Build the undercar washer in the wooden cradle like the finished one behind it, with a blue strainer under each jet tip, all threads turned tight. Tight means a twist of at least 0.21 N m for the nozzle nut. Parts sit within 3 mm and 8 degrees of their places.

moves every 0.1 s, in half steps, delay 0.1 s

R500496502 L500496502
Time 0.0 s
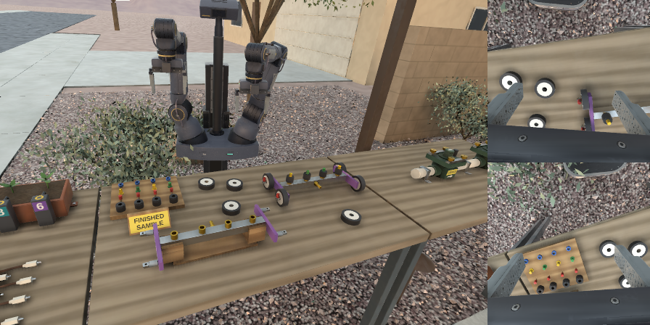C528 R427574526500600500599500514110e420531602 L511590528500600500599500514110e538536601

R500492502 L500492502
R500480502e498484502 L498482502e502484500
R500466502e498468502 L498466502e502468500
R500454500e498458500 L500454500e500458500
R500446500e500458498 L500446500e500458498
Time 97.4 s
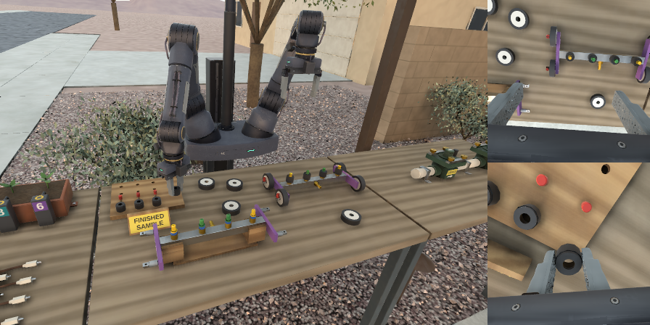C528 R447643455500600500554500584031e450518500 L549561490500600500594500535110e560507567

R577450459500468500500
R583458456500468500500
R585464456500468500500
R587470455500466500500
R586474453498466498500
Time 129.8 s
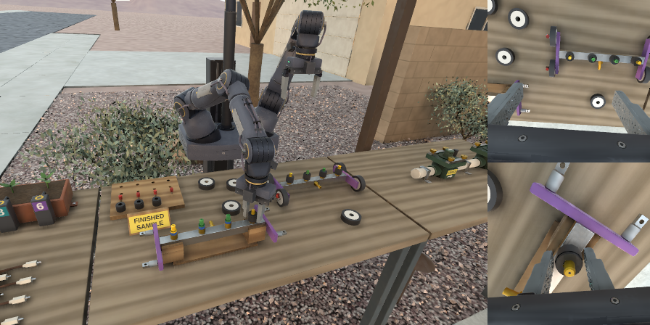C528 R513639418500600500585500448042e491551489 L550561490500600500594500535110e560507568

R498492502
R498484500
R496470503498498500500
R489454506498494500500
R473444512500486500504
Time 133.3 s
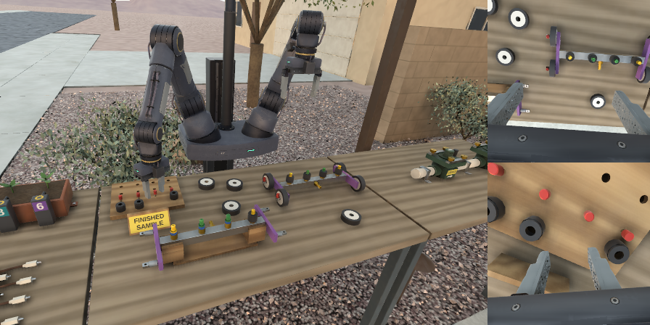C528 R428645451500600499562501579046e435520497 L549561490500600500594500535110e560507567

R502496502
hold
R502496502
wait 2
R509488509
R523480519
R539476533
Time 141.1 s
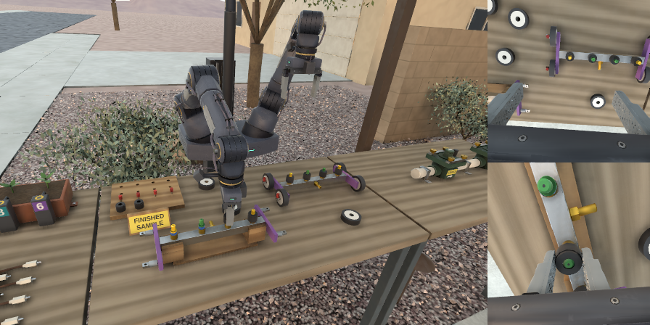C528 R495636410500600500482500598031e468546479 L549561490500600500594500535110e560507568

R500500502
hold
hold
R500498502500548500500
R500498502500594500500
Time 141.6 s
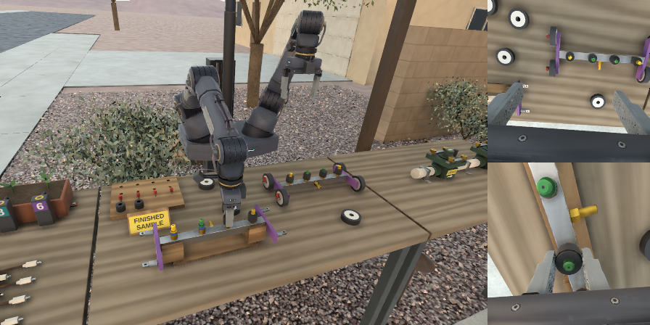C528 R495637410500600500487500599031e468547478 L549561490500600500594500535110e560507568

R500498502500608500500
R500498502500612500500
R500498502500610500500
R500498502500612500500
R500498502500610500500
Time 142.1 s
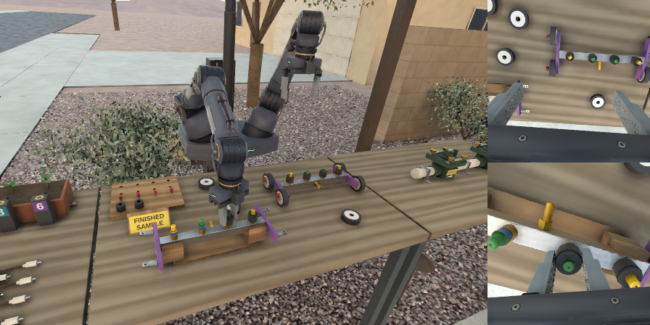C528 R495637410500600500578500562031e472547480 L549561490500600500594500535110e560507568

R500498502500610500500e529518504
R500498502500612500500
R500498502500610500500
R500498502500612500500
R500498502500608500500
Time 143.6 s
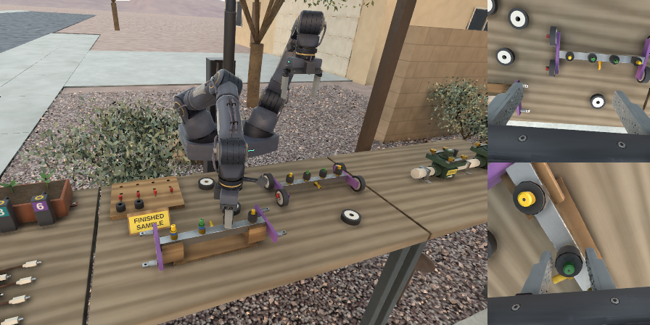C528 R495637410500600500496500400040e485552484 L550561490500600500593500535110e560507568

R498496500500452500500
R498496502500412500500
R498496502500392500500
R498496502500388500500
R500496502498388500500
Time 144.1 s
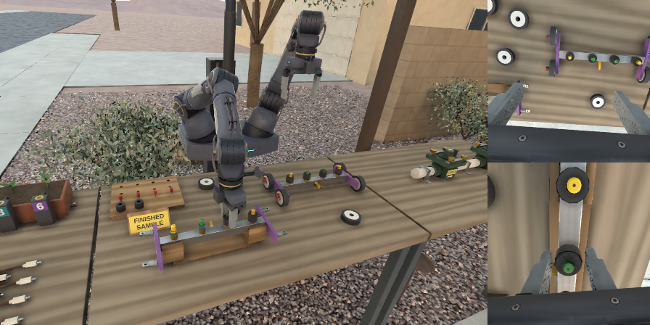C528 R495637410500600500559500419040e482550483 L549561490500600500594500535110e560507568

R500496502500392500500
R498496502500390500500e486508488
R498498500500390500500
R500496502500390500500
R500496502500390500500
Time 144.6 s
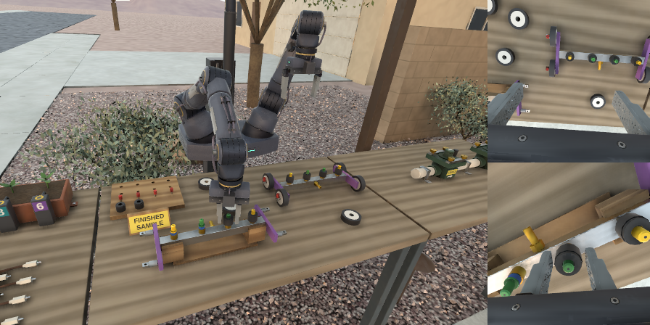C528 R495637410500600500599500510040e477548482 L549561490500600500593500535110e560507568

R498496502500390500500
R498496502500392500500
R498496502500388500500
R500498502500390500500e488512488
R500498502500392500500
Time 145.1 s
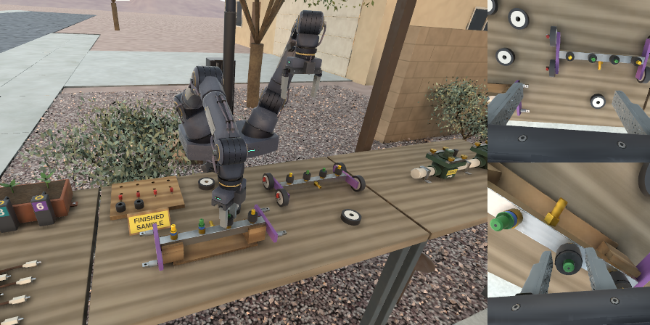C528 R495637410500600500540500592040e471547479 L549561490500600500594500535110e560507568

R500496502500392500500
R498496502500392500500
R498496502500388500500
R500496502498390500500
R500496500498396498500
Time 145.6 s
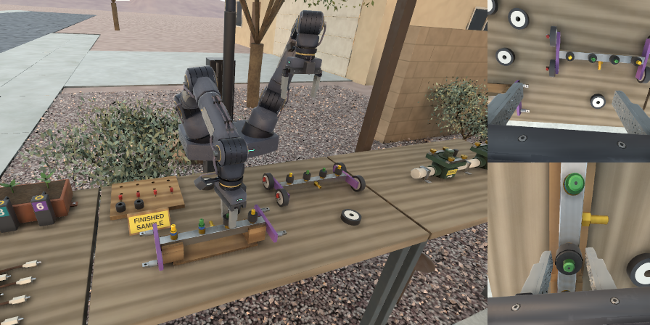C528 R495637410500600500442500581040e466547477 L549561490500600500593500535110e560507568

R500496502500436500500
R498498502500478500500
hold
R498496502500500500460
hold
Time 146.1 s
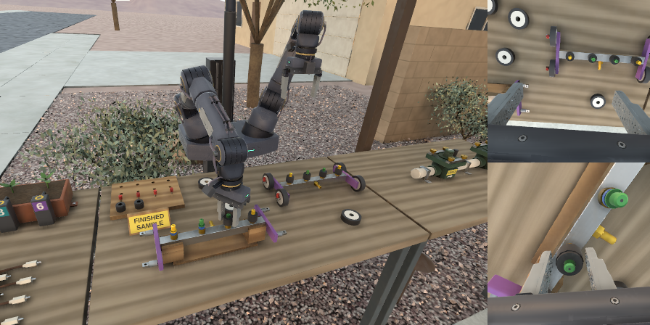C528 R495637410500600500415500552040e462547476 L549561490500600500593500535110e560507568

hold
hold
hold
hold
R500498502500508500500
R500498502500548500500
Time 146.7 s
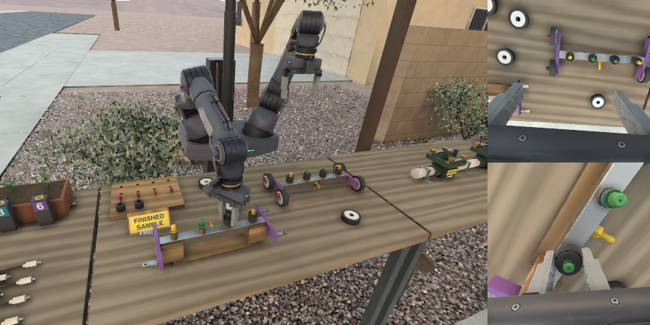C528 R494637410500600500415500552031e462547476 L549561490500600500594500535110e560507568

R500498502500588500500e525508503
R500498502500606500500
R500498502500610500500
R500498502500612500500
R500498502500610500500
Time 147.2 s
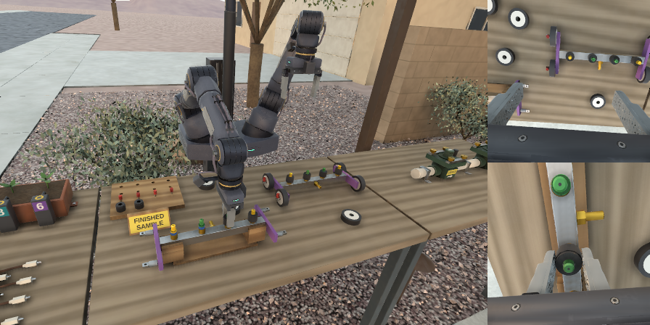C528 R494637410500600500475500597031e467547478 L549561490500600500594500535110e560507568

R500498502500612500500
R500498502500610500500
R500498502500612500500
R500498502500610498500e529516504
R500498502500608498500
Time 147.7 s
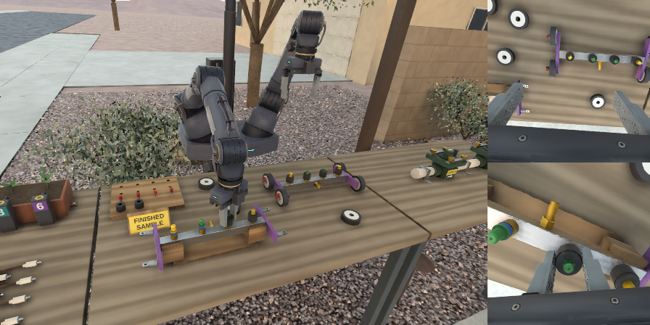C528 R494637410500600500572500570031e472547480 L549561490500600500594500535110e560507568

R500498502500612500500
R500498502500612500500
R500498502500608500500
R500498502500608500500
R500498502500610500500
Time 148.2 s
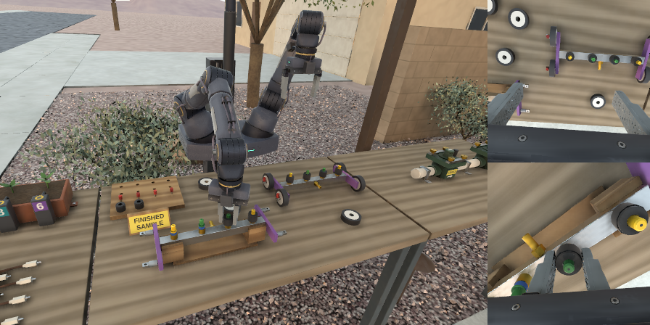C528 R495637410500600500596500473031e479548482 L549561490500600500594500535110e560507568

R500498502500610500500
R500498502500606500500
R500498502500580500500
R500498502500552500500
R500498502500538500500e514518498
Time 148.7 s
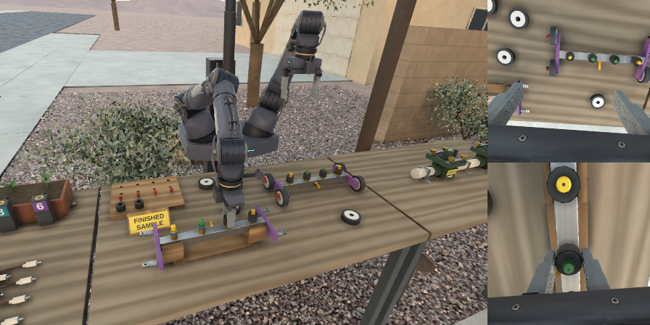C528 R495637410500600500534500406031e483550484 L549561490500600500594500535110e560507568

R500498502500536500500
R500498502500536500500
R500498502500532500500
R500498502500520500500
hold
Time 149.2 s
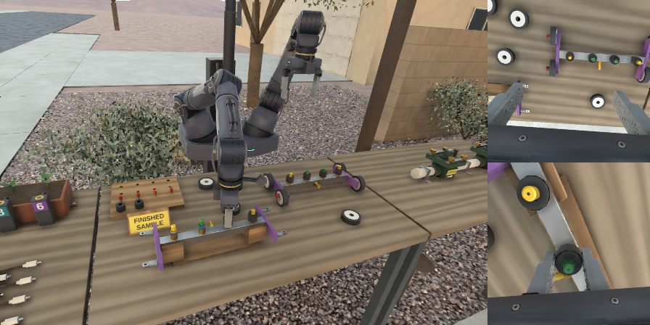C528 R495637410500600500500500400031e485551484 L549561490500600500593500535110e560507568

hold
R500496502500500500510
hold
hold
hold
hold
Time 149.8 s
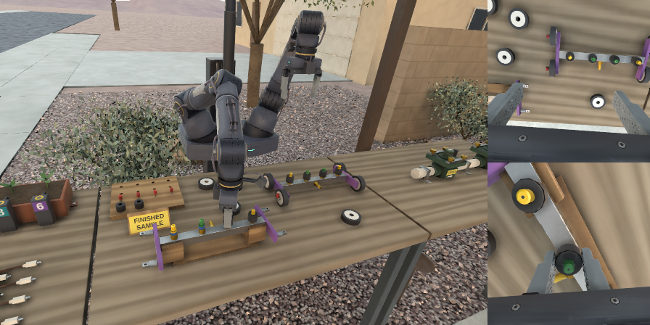C528 R495637410500600500496500400036e485551484 L549561490500600500594500535110e560507568

hold
R498498500500492500500
R498498500500454500500
R498496502500412500500
R498496502500392498500
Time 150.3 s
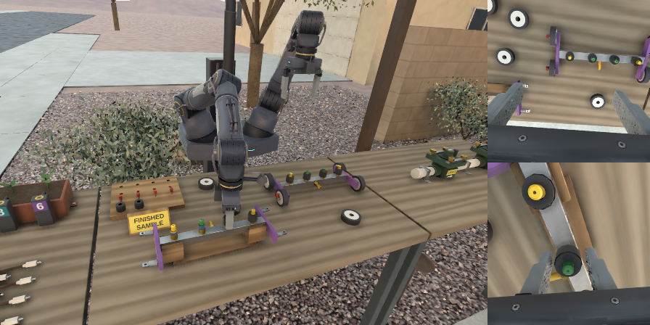C528 R495638410500600500521500402041e484551484 L549561490500600500593500535110e560507568

R498496502500390498500
R498496502498390500500e489504492
R500496502498390500500
R500496502500392500500
R498496500500390500500
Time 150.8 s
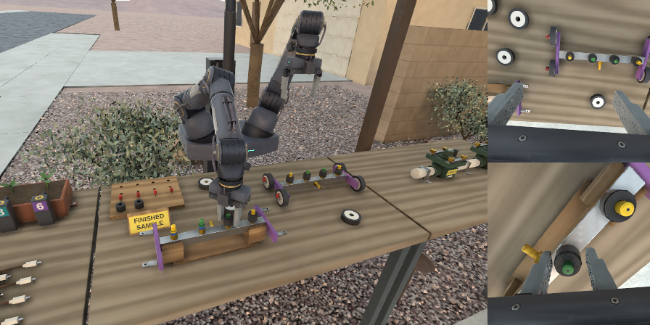C528 R495637410500600500595500469041e479549483 L550561490500600500593500535110e560507568

R498496500500390500500
R500496502500390500500
R498496502498390500500
R498496502498392500500
R498496502500390502500e488512488
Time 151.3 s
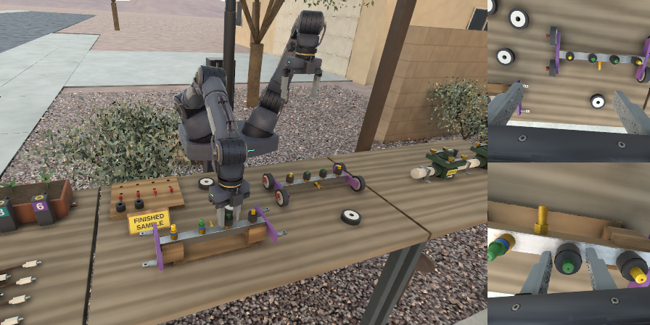C528 R495637410500600499575500566041e473547480 L549561490500600500594500535110e560507568

R500498502500388502500
R500498502500390500500
R498496502500392500500
R498496502500392500500
R498496502500388500500
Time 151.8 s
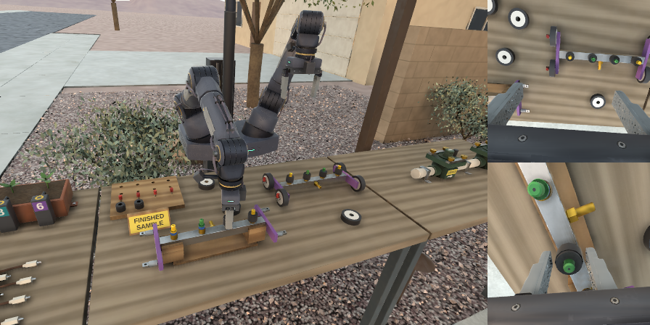C528 R495638410500600500480500598041e468547478 L549561490500600500594500535110e560507568

R500496502500390500500
R500496502500398500500e491514491
R500496502500434500500
hold
hold
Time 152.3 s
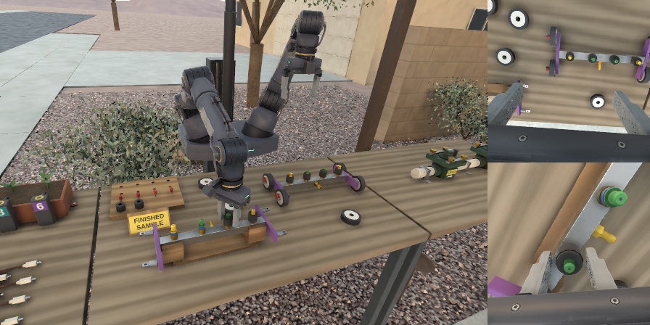C528 R495637410500600500415500553041e464548477 L549561490500600500593500535110e560507568

R498498502500500500460
hold
hold
hold
hold
hold
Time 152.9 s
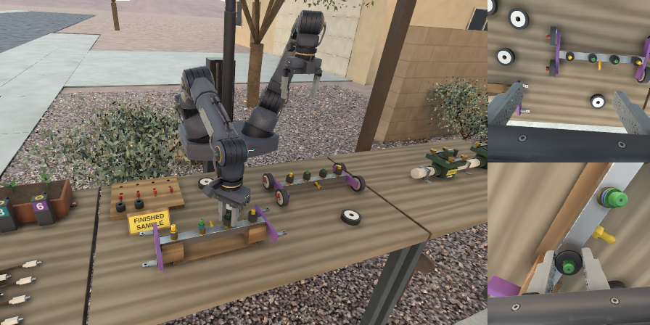C528 R495638410500600500415500552031e463548476 L549561490500600500594500535110e560507568

R500496500498508498500
R500496500498546498500
R500496500500588500500
R500496500500608500500
R500496502498610500500
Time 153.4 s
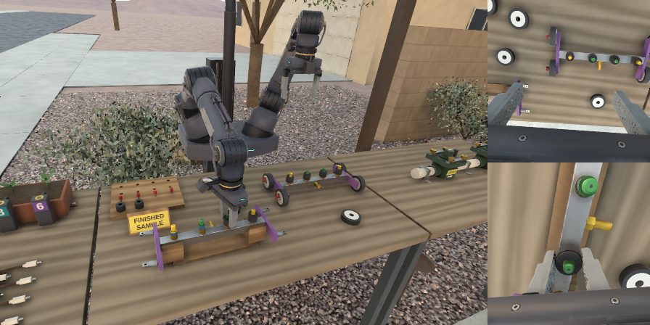C528 R495638410500600501447500585031e465548477 L549561490500600500593500535110e560507568

R500496502498608500500
R500496502500610500500
R500496502500610500500
R500496502498608500500e529512504
R500496502500608500500
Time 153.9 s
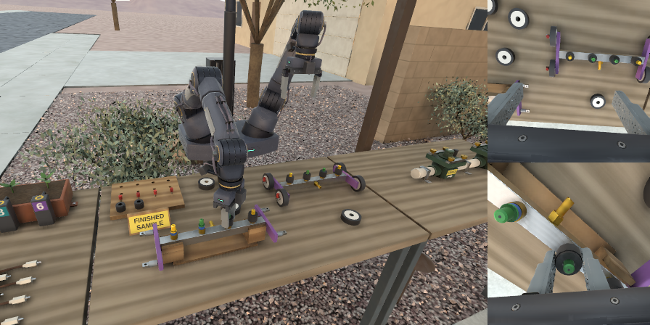C528 R495638410500600500546500589031e470547479 L549561490500600500594500535110e560507568

R500496502500612500500
R500496502500612500500
R500496502500610500500
R500496502500610500500
R500496502500608500500e527518504
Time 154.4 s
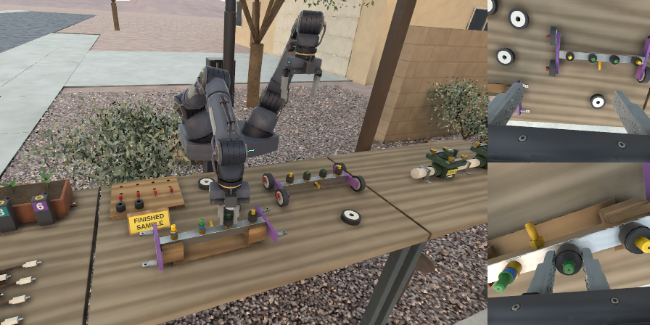C528 R495638410500600500600500504031e476548481 L549561490500600500594500535110e560507568

R500496502500610500500
R500496502500608500500
R500496502500610500500
R500496502500612500500
R500496502500610500500
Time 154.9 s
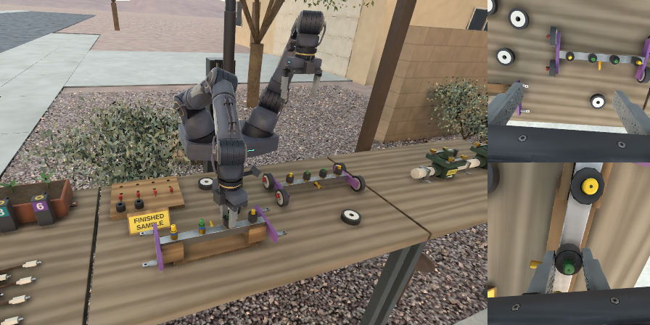C528 R494638410500600500554500416031e482550483 L549561490500600500593500535110e560507568

R500496502500602500500
R500496502500564500500
R500496502500522500500
hold
hold
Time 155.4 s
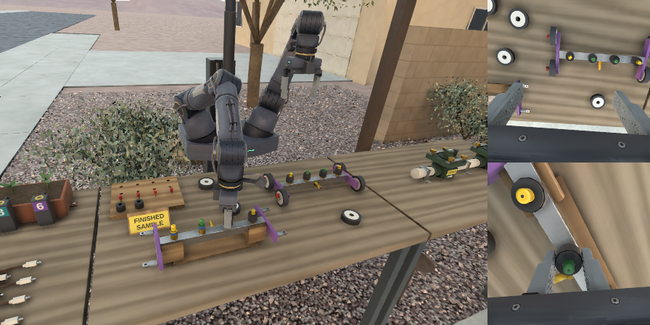C528 R494638410500600500497500400031e485551484 L549561490500600500594500535110e560507568

R500496502500500500510
R500496502500500500509
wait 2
R498498502500474500500e503514495
R498498502500430500500
R498498502500400500500
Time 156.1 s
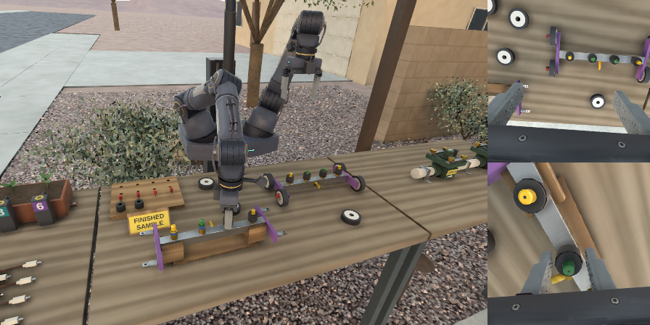C528 R495638410500600500504500400040e485552484 L549561490500600500593500535110e560507568

R496496501500392500500
R498496500500392500500
R500496502500392500500
R500496502500390500500
R498496502500390500500e486506490
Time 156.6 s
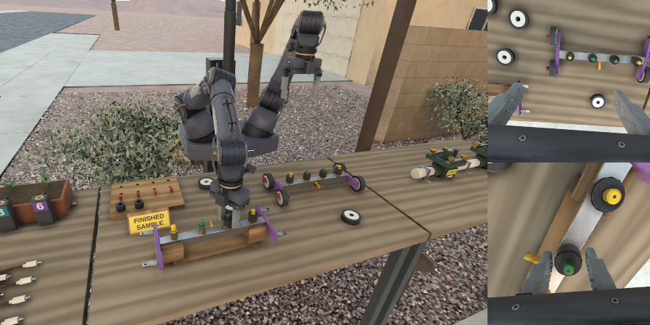C528 R495638410500600500587500450040e480549482 L549561490500600500594500535110e560507568

R498496502500388500500
R500496502500392500500
R498496502500392500500
R498496502500390500500
R500498502500388500500
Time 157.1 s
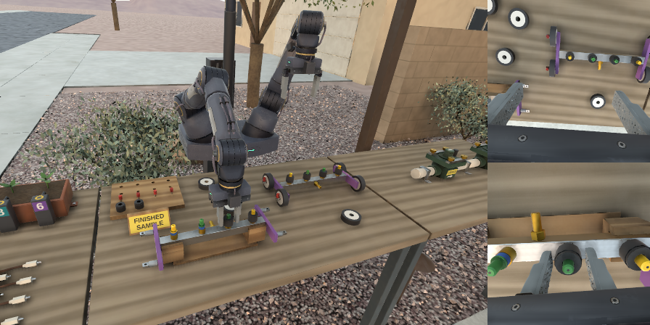C528 R495638410500600500587500549040e474548480 L549561490500600500594500535110e560507568

R498498500500388500500
R498496502500390500500
R498496502500390500500e487510492
R500496502500392500500
R500496502500390500500
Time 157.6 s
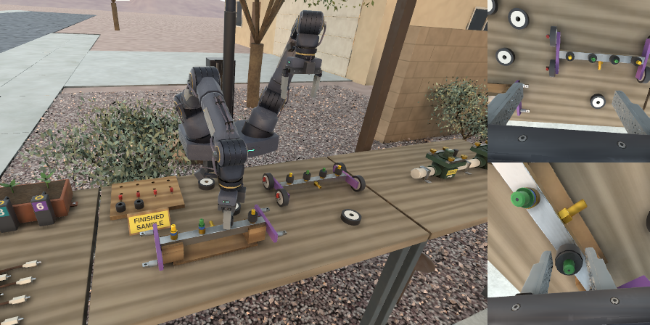C528 R495638410500600500500500600040e468547478 L549561490500600500594500535110e560507568

R500496502500390500500
R498496502500392500500
R498496502498412498500
R500496502498460498500
R500496502500490500500
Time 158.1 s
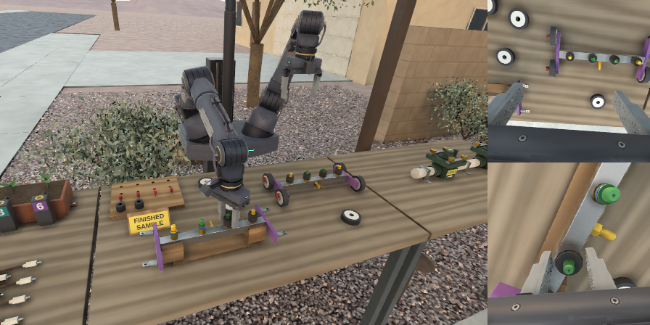C528 R495638410500600500417500556040e463548476 L549561490500600500594500535110e560507568

R500498502
R500498502500502500460
hold
R498496502500500500500
hold
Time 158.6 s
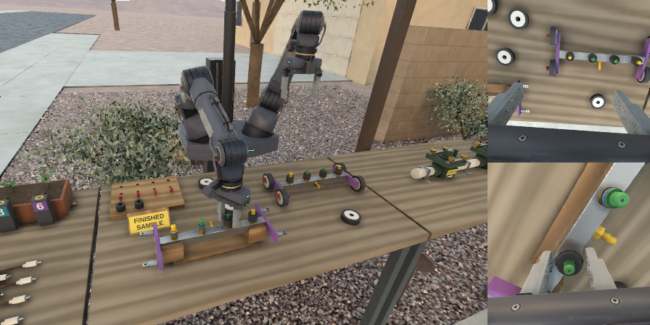C528 R495638410500600500415500553040e463548476 L549561490500600500594500535110e560507568

hold
R500496502
hold
hold
R500496502500524500500
R500496502500570500500
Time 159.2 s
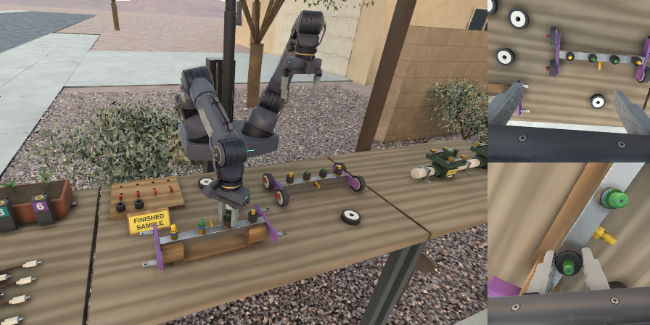C528 R495638410500600500415500553031e463548476 L549561490500600500594500535110e560507568

R500496502500600500500
R500496502500608500500
R500496502500610500500e529510504
R500496502500612500500
R500496502500610500500
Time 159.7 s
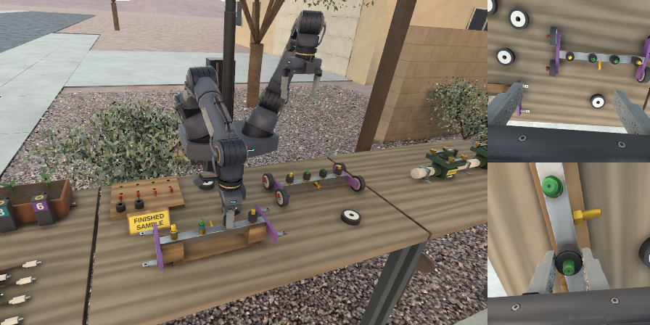C528 R495638410500600500485500599031e468547478 L549561490500600500594500535110e560507568

R500496502500612500500
R500496502500612500500
R500496502500610500500
R500496502500612500500
R500496502500610500500e529518504
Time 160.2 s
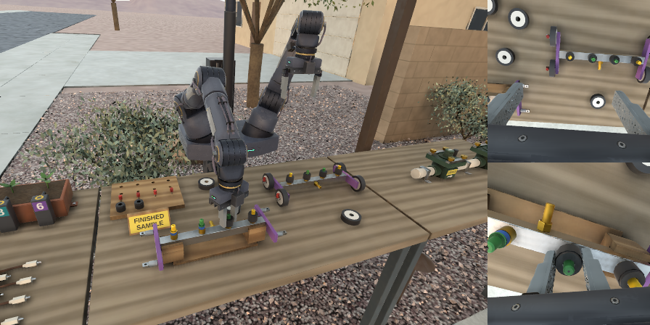C528 R495638410500600500578500563031e473547480 L549561490500600500594500535110e560507568

R500496502500610500500
R500496502500610500500
R500496502500608500500
R500496502500610500500
R500496502500612500500
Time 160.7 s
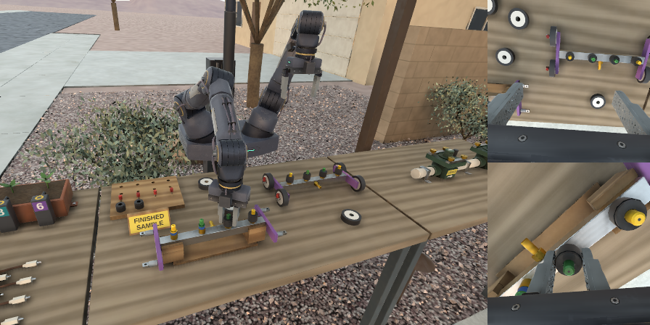C528 R495638410500600500593500464031e479549482 L549561490500600500594500535110e560507568

R500496502500610500500
R500496502500612500500
R500496502500612500500e525524503
R500496502500584500500
R500496502500540500500
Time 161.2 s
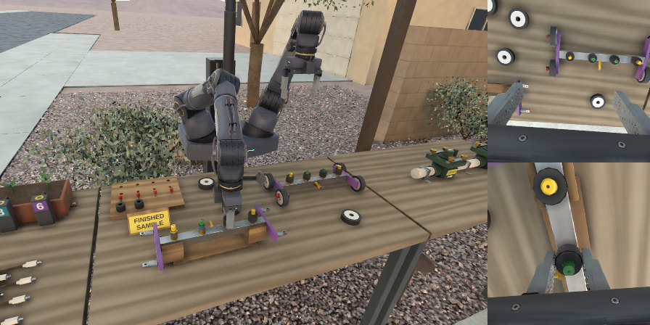C528 R495638410500600500515500401031e484551484 L549561490500600500594500535110e560507568

hold
hold
R500496502500500500510
R500496502500500500509
hold
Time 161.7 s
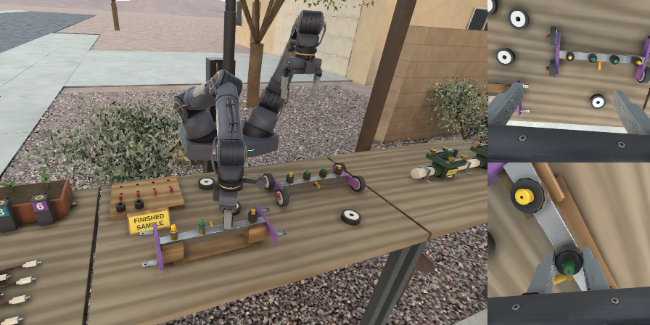C528 R495638410500600500496500400032e485552484 L549561490500600500594500535110e560507568

hold
R496498503500492500500
R496498501500454500500
R498496500498412500500
R500496502498392500500
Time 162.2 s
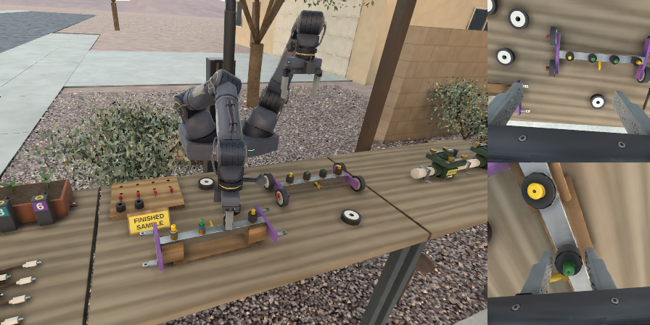C528 R495638410500600500521500402040e485552484 L549561490500600500593500535110e560507568

R498496502500390500500
R498496502500390500500
R498496502500392500500e488508490
R500496502500388500500
R500498502500390500500
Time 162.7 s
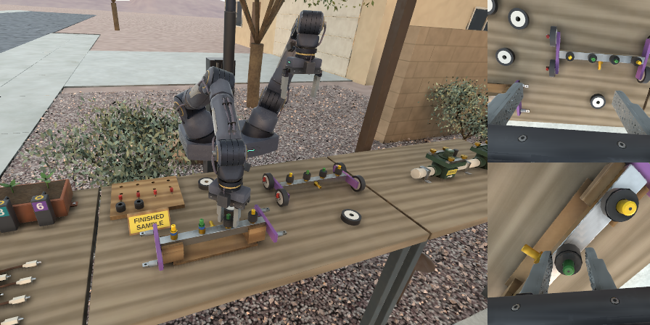C528 R495638410500600500595500468040e479549482 L549561490500600500593500535110e560507568

R498496500500390500500
R498496502500390500500
R498496502498388500500
R500496502498390500500
R500496502500390500500
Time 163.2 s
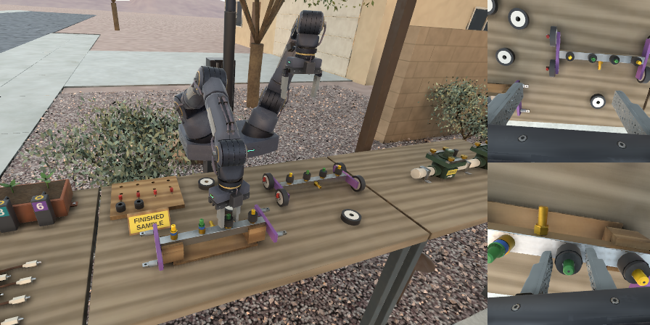C528 R495638410500600500575500566040e473547480 L549561490500600500594500535110e560507568

R498496502500388500500
R498496502500390500500e488512490
R500498502500390500500
R500498502498390500500
R498496502498392500500
